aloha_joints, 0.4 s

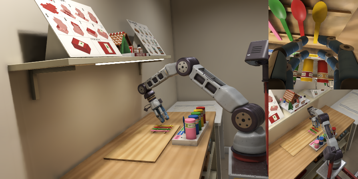R joints 24 45 71 -10 92 62, 808 -268 71, -50 3 -86, 8 -99 -8, 19, tips 18 -18 147, 18 17 146, -18 17 147, -18 -18 146. Torso joints 329. Base. Camera 376 1289 467, 37 -92 -11, -93 -37 -9
[0.415, 0.790, 1.240, -0.175, 1.610, 1.091, 0.15, 0.018, -0.018, 0.147, 0.018, 0.017, 0.146, -0.018, 0.017, 0.147, -0.018, -0.018, 0.146, 0.329, 0.000, 0.000, 0.000]

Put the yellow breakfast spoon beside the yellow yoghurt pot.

[0.410, 0.803, 1.223, -0.203, 1.603, 1.198, 0.15, 0.018, -0.018, 0.147, 0.018, 0.017, 0.147, -0.018, 0.018, 0.147, -0.018, -0.018, 0.146, 0.329, 0.000, 0.000, 0.000]
